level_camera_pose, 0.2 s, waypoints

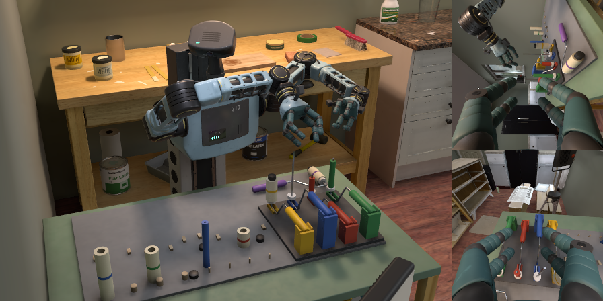R 229 695 1413, 36 51 -78, -91 0 -42, 45, tips 18 -31 131, 19 31 131, -19 30 131, -19 -30 131. L 381 773 1703, -48 1 -88, -1 100 1, 34, tips 18 26 131, 19 -25 130, -19 -25 131, -19 25 131. Base. Camera 950, -1 46 89, 100 1 0
R557674603536551422409500458045t500500500i500500500m500500500r500500500 L595693676452501412499600501034t500500500i500500500m500500500r500500500 B500500500

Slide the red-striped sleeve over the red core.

R546678591536557426410499456045 L595693676452501412499600501035
